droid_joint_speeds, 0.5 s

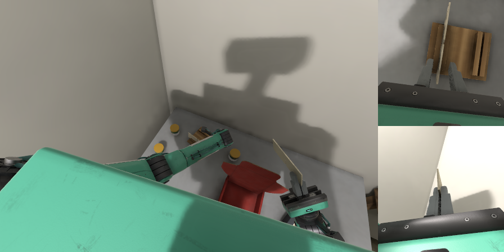R joints -31 26 -3 115 -8 65 15, 351 -234 448, 43 55 71, 49 -81 33, 2. L joints 28 -7 -44 49 -14 -85 110, 588 70 57, 19 47 -86, 92 -40 -1, 30. Torso joints 918. Base. Camera 122 19 917, 54 17 -83, 29 -96 0

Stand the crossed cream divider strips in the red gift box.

[0.00, 0.00, 0.00, 0.00, 0.00, 0.00, 0.00, 0.97, 0.00, 0.00, 0.00, 0.00, 0.00, 0.00, 0.00, 0.86, 0.000, 0.000, 0.000, 0.000]
